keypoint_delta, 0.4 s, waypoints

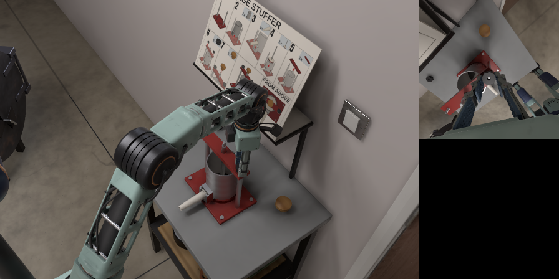R 103 981 735, -1 100 0, 15 0 -99, 32. Base. Camera 1224, 1 76 65, 100 -1 0

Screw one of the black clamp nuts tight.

R502500499524500464480500539 B500500500
